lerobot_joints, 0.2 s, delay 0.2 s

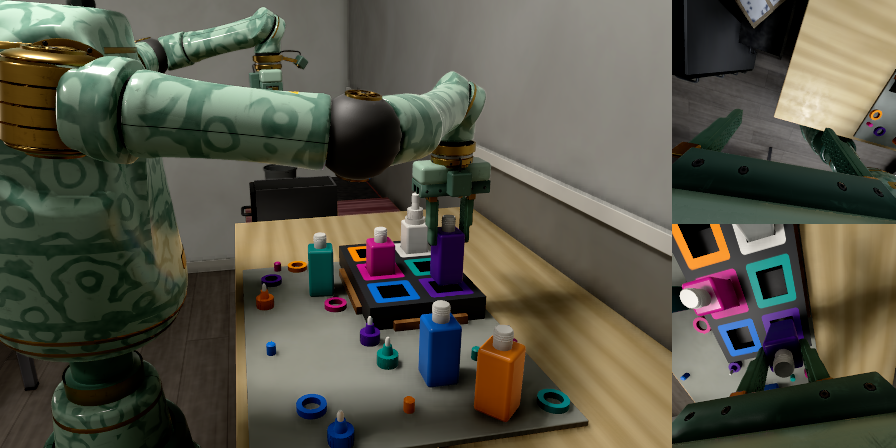R joints 87 18 -83 69 116 -111 0, 567 -108 139, 1 0 -100, 100 -7 1, 42. L joints 124 87 -106 112 140 -126 69, 367 458 254, 1 0 -100, 0 -100 0, 110. Torso joints 368. Base. Camera 196 -868 449, 22 92 -33, 97 -24 -2
{"right_j1.pos": 87.0, "right_j2.pos": 18.1, "right_j3.pos": -82.8, "right_j4.pos": 68.6, "right_j5.pos": 116.5, "right_j6.pos": -110.6, "right_j7.pos": -0.1, "right_grip.pos": 38, "left_j1.pos": 124.5, "left_j2.pos": 87.1, "left_j3.pos": -106.1, "left_j4.pos": 111.8, "left_j5.pos": 140.4, "left_j6.pos": -125.8, "left_j7.pos": 69.5, "left_grip.pos": 100, "t1.pos": 368.5, "forward.pos": 0.0, "left.pos": 0.0, "turn_left.pos": 0.0}

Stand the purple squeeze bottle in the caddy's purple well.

{"right_j1.pos": 86.6, "right_j2.pos": 17.9, "right_j3.pos": -82.8, "right_j4.pos": 68.5, "right_j5.pos": 115.8, "right_j6.pos": -110.2, "right_j7.pos": -0.3, "right_grip.pos": 25, "left_j1.pos": 124.5, "left_j2.pos": 87.1, "left_j3.pos": -106.1, "left_j4.pos": 111.8, "left_j5.pos": 140.4, "left_j6.pos": -125.8, "left_j7.pos": 69.4, "left_grip.pos": 100, "t1.pos": 368.6, "forward.pos": 0.0, "left.pos": 0.0, "turn_left.pos": 0.0}
